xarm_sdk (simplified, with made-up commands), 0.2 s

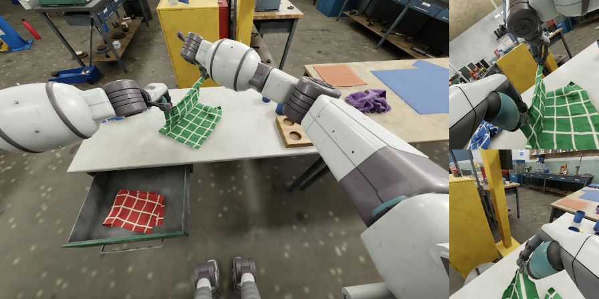R 964 30 996, 39 31 -86, 53 -85 -7, 0, tips 22 55 153, 33 66 155, 6 61 155. L 707 193 997, 26 -2 -96, -96 8 -26, 0, tips 23 -53 153, 29 -68 156, 6 -62 154. Base. Camera 179 -7 1445, 55 -5 -84, -9 -100 0
right.set_servo_cartesian([963.7, 29.5, 996.4, -175.7, -30.0, 29.9])
right.set_gripper_position(0)
right.move_thumb(21.9, 55.3, 153.1)
right.move_index(33.2, 66.1, 154.8)
right.move_middle(5.5, 61.3, 155.0)
left.set_servo_cartesian([707.3, 192.5, 997.1, -164.7, 0.2, -94.7])
left.set_gripper_position(0)
left.move_thumb(23.4, -53.3, 153.2)
left.move_index(29.1, -68.3, 156.4)
left.move_middle(5.9, -62.1, 154.3)
base.move(0.0, 0.0, 0.0)

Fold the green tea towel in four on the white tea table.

right.set_servo_cartesian([950.3, 7.4, 975.5, -175.0, -29.1, 30.1])
right.set_gripper_position(1)
right.move_thumb(24.6, 84.9, 139.6)
right.move_index(28.9, 47.8, 146.2)
right.move_middle(6.7, 50.8, 148.8)
left.set_servo_cartesian([693.7, 171.5, 975.8, -166.0, 0.3, -94.7])
left.move_thumb(25.0, -82.4, 139.5)
left.move_index(28.6, -40.6, 144.6)
left.move_middle(6.7, -52.9, 149.5)
base.move(0.0, -0.1, 0.0)
